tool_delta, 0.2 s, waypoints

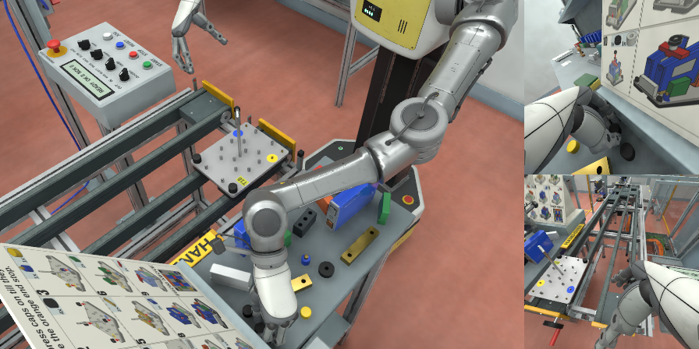R -145 642 926, 49 85 -19, -74 29 -60, 104, tips 9 -10 133, 25 112 135, 7 113 135, -11 113 131. L -1 797 271, -19 98 -9, -43 0 90, 14, tips 16 -35 134, 25 -66 135, 7 -65 134, -11 -43 70. Base. Camera 815, 0 78 63, 100 0 0

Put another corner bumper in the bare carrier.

R500500500 L500500501500500500486t503477492i498512496m499509497r500500497 B500500500
